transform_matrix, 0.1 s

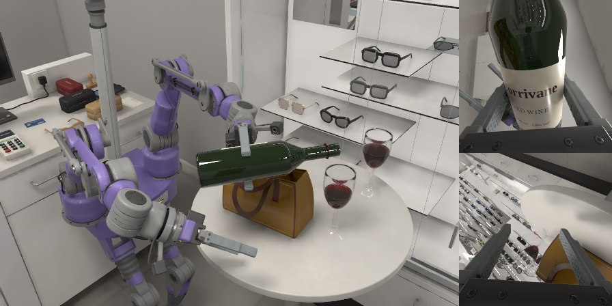R 725 -223 1186, 62 62 -48, -74 27 -61, 80. L 679 -149 1327, 69 -72 2, -5 -2 100, 71. Camera 1143 -686 1803, -59 62 -53, 74 67 -3
right matrix: 0.251 -0.744 0.619 0.725 -0.735 0.270 0.622 -0.223 -0.630 -0.611 -0.479 1.186; gripper: 0.080
left matrix: 0.717 -0.054 0.695 0.679 0.695 -0.021 -0.719 -0.149 0.053 0.998 0.022 1.327; gripper: 0.071

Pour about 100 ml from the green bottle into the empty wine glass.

right matrix: 0.252 -0.743 0.620 0.724 -0.735 0.270 0.622 -0.223 -0.630 -0.612 -0.479 1.186
left matrix: 0.718 -0.021 0.695 0.679 0.696 0.012 -0.718 -0.149 0.006 1.000 0.023 1.336; gripper: 0.061
